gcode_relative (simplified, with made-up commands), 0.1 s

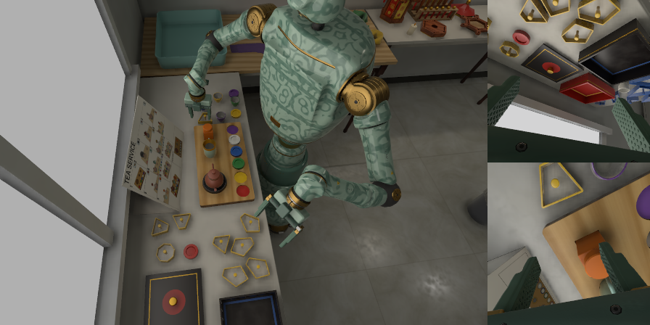R 329 -293 126, 0 1 -100, -73 69 1, 70. L 466 331 270, 64 0 -77, -1 100 0, 110. Base. Camera 728 472 1095, -35 -39 -85, -79 62 4

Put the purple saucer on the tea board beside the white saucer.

T1 G91 G1 X1.0 Y-19.6 Z-10.4 A-0.2 B-0.3 C1.5 S70.2
